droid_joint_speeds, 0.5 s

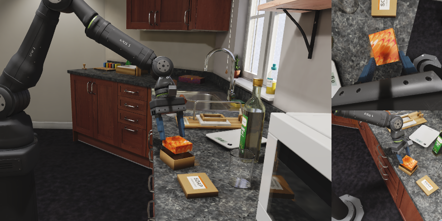R joints 20 37 83 -26 50 71, 570 -279 83, 10 -40 -91, -97 -25 0, 62. Camera 324 -1088 387, 25 93 -25, 97 -25 4

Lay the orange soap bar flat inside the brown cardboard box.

[0.04, 0.08, -0.03, 0.14, -0.02, -0.11, 0.49]
